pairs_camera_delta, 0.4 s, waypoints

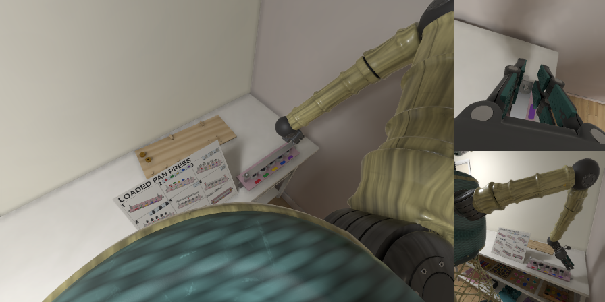R 360 -71 966, 51 12 85, 60 66 -46, 23. Base. Head -20 54. Camera 856, 0 -58 -81

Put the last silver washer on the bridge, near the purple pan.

position x=+0 y=+6 z=+8 grip=-10 | base forward=+0 left=+0 turn_left=+0.0 | head pan=-0.1 tilt=-0.1
